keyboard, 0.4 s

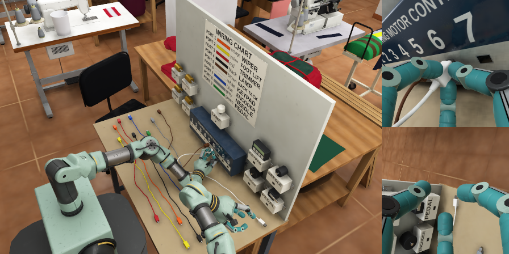R 214 1003 620, 79 62 4, -61 79 -3, 33, tips 0 -26 152, 20 11 146, -20 12 146. L 126 1218 1137, 39 0 92, 92 4 -39, 10, tips 0 12 147, 13 -4 143, -13 -3 142. Base. Camera 1287, 2 68 74, 100 -2 0

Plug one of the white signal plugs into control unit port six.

L> d7 r1 w6 x10
